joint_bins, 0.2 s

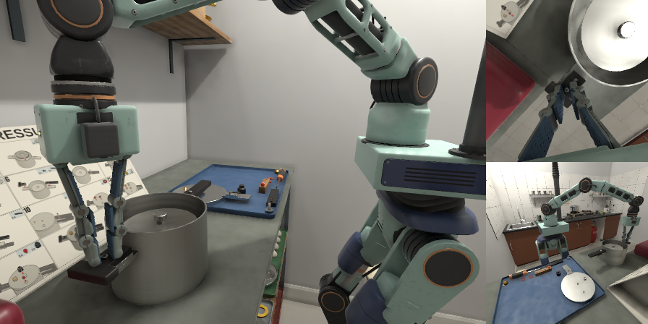R joints -42 59 7 56 -7 65 80, 490 472 935, 0 0 -100, -52 -85 0, 14. Torso joints 401. Base. Camera 235 719 1124, 25 -94 -23, -97 -26 2

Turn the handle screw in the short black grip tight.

128 128 128 128 128 128 128 43 128 128 128 128
